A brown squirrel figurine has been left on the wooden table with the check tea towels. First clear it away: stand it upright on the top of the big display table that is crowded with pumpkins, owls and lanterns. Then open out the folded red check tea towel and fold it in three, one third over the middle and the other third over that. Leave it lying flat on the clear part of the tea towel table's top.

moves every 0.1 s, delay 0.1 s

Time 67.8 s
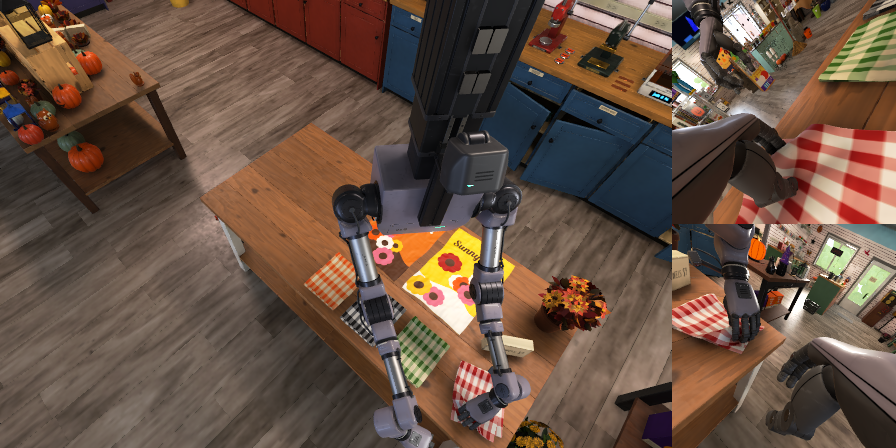C556 R568845275509599515587500450040t515519625i523574626m505574625r487575622l466576610e534775355 L622868294498600496592503539030t515469624i523429625m505420625r486416622l465421610e629785372

L500501498511500503500l500499500
L500501498509500503500
L500500500506500502500e505465465
Ll500499500
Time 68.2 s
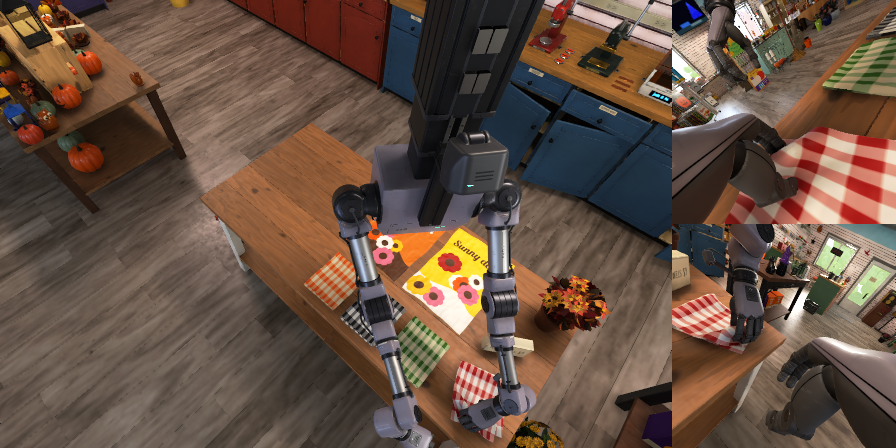C556 R568845276509599515587500450040t515519625i523574626m505574625r487575622l466576610e534775355 L622868293494600508592502540030t515469624i523429625m505420625r486416622l465420610e631774359

L499501503501500500500
hold
L500500500l500499500
hold
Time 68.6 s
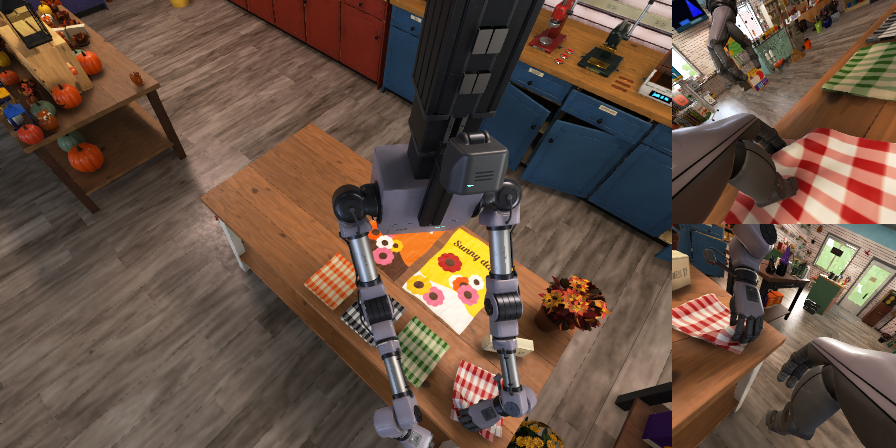C556 R568845275509598515587500450040t515519625i523574626m505574625r487575622l466576610e534775355 L622868294494599509592502540030t515469624i523429625m505420625r486416622l465419610e631770355

Lm500492500r499491500
Lm500491501l498492498
Lm500491501r499491499
Lm500491500r499491499l498492498
Lm500491500r499492499l498492498
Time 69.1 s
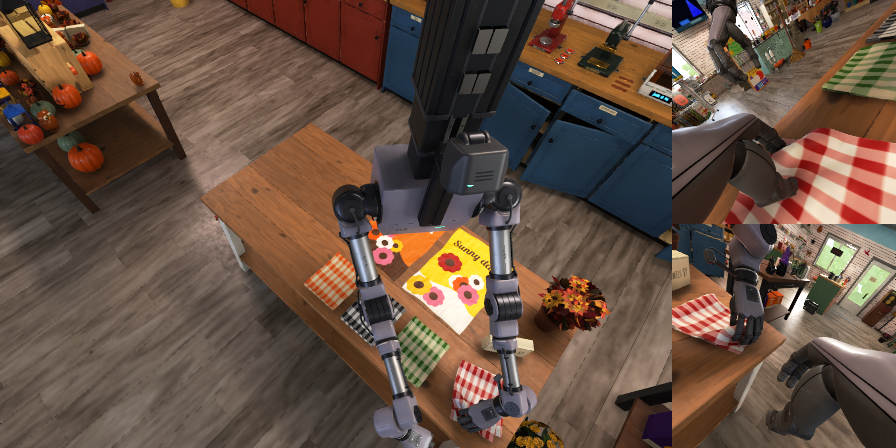C556 R568845276509598515587500450040t515519625i523574626m505574625r487575622l466576610e534775355 L622868294494599509592502540034t515469624i523429625m505412626r485407622l464413609e631770355

Lm500491500
Lm500491499r500496500l499493497
Lm500491499l499494497
Lr500497500
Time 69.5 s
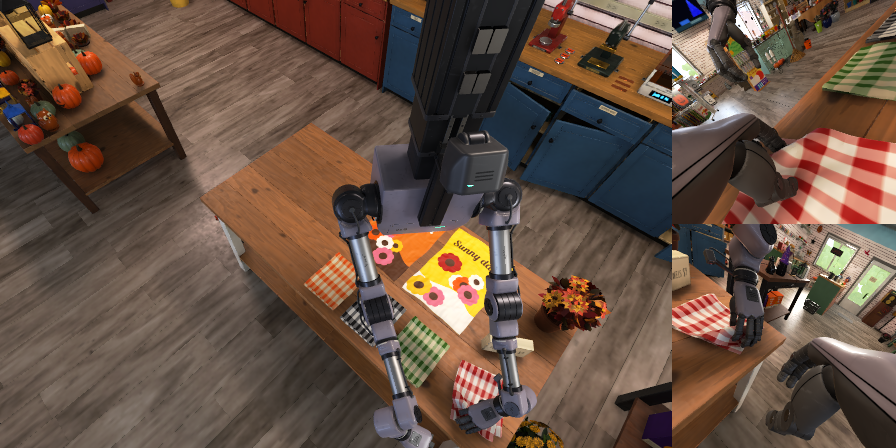C556 R568845276509598515587500450040t515519625i523574626m505574625r487575622l466576610e534775355 L622868294494599509592502540039t515469624i523429625m505401626r484398621l462404606e631770355

Lr500497500
Lr500497500l499496498
Lr500497500
Lr500497500
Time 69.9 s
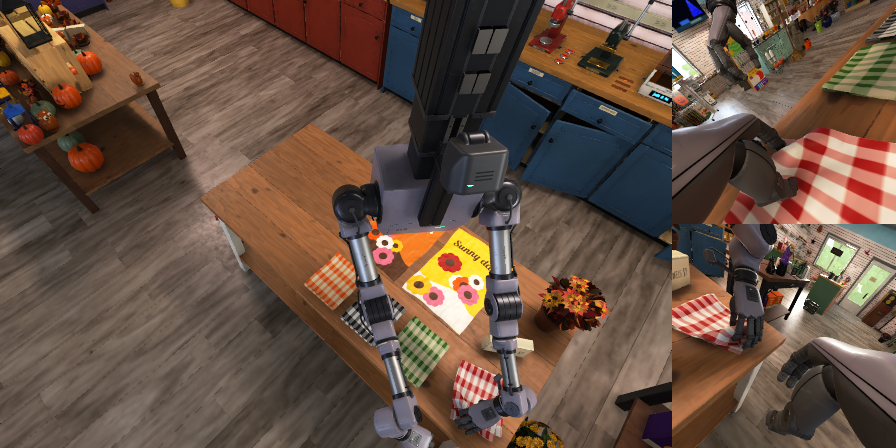C556 R568845276509598515587500450040t515519625i523574626m505574625r487575622l466576610e534775355 L622868294494599509592502540042t515469624i523429625m505395625r484394621l461400605e631770355

L500499499r500497500
L500496498499500499500
L499491500497500498500
L497492505494500497500
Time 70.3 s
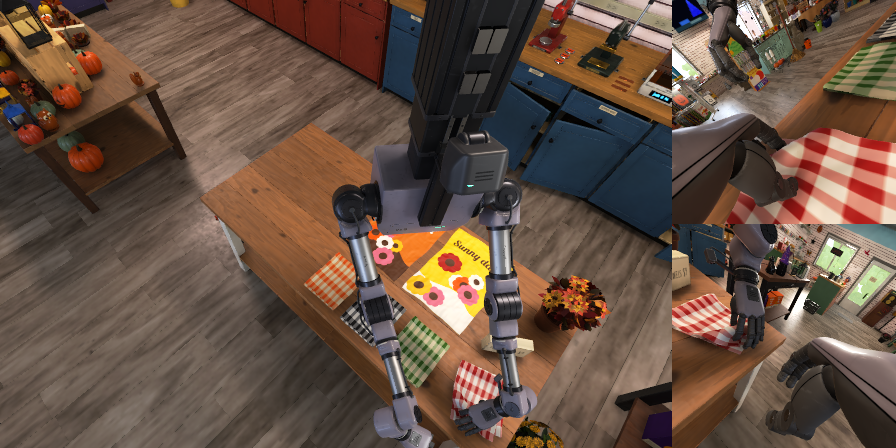C556 R568845275509598515587500450040t515519625i523574626m505574625r487575622l466576610e534775355 L622867293495599509592501540042t515469624i523429625m505395625r484391621l460398603e631773357

L496494505491500495500
L496495502489500495500
L497496501490500496500
L498498502493500497500
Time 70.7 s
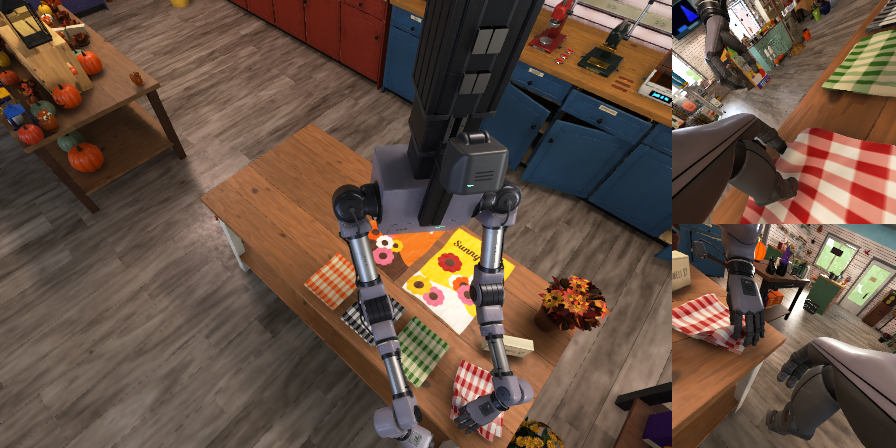C556 R568845276509598515587500450040t515519625i523574626m505574625r487575622l466576610e534775355 L621864294501600497592501540042t515469624i523429625m505395625r484390621l460398603e627786374

L499499501496500498500
hold
hold
hold
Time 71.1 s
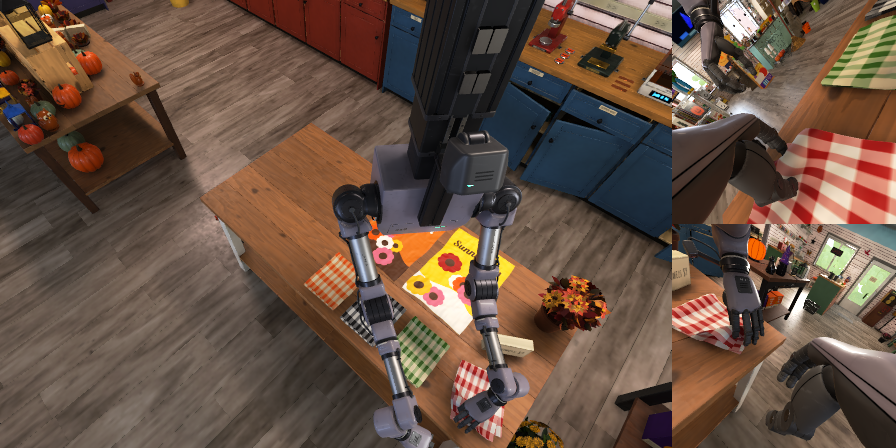C556 R568845276509598515587500450040t515519625i523574626m505574625r487575622l466576610e534775355 L621864294504599490592501540042t515469624i523429625m505395625r484390621l460398603e626789379

hold
L500499500t500502500i500501500m500503500r500505501l500501501
Lt500499500i500504500m500506500r501508501l501503502
L500498500t500499500
Lt500499500i500504500m500506500r500505500l501503501
Li500504500m500506500r500504500l501504502
